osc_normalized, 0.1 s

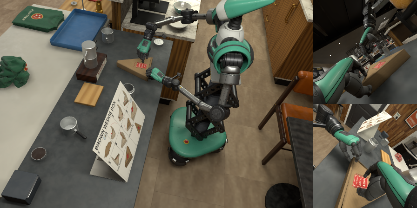R 510 -22 968, 1 0 -100, 28 96 1, 23, tips 19 20 125, 15 71 125, 6 44 75, -10 40 66, -21 39 59. L 472 75 928, 68 -34 -65, -58 29 -76, 19, tips 15 -17 124, 16 -58 122, 6 -44 74, -10 -40 66, -21 -39 60. Base. Camera 406 1292 2096, -1 -64 -77, -99 -11 10

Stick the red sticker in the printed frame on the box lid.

[-0.007, -0.064, 0.052, 0.033, -0.036, -0.100, 0.14, -0.004, -0.009, 0.003, 0.001, 0.013, 0.004, 0.000, 0.000, 0.000, 0.000, 0.000, 0.000, 0.000, 0.000, 0.000, 0.010, 0.043, 0.072, 0.021, 0.038, 0.015, 0.11, 0.000, 0.000, 0.000, 0.000, -0.044, 0.004, 0.000, 0.000, 0.000, 0.000, 0.000, 0.000, 0.000, 0.000, 0.000, 0.000, 0.000, 0.000]
